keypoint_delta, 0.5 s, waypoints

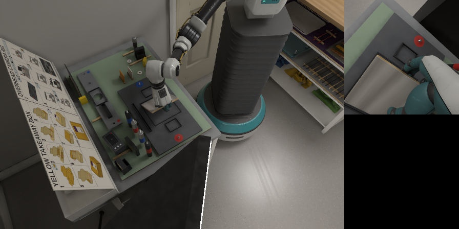R -60 1025 715, -23 90 38, 48 44 -76, 61, tips 15 9 124, 24 85 125, 6 85 125, -10 40 66, -21 39 59. Base. Camera 1948, -1 85 53, 100 1 0

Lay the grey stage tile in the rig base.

R510540484502502496498498502t500499500i500500500m500500500r500500500l500500500 B500500500
